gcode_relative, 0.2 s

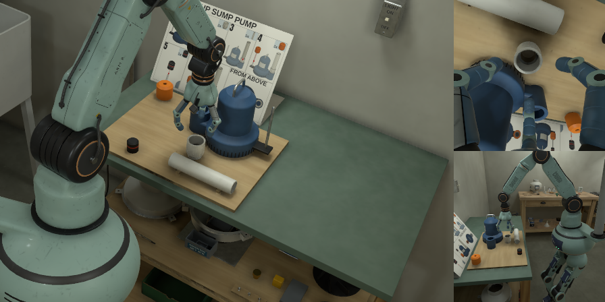R 418 -164 125, 0 1 -100, 45 89 1, 79, tips 0 -48 147, 41 24 147, -41 23 147. Base. Camera -870 -449 1157, 75 11 -65, 24 -96 11

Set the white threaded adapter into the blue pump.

G91 G1 X-5.0 Y-2.3 Z-12.1 A-0.1 B0.3 C3.2 S80.5
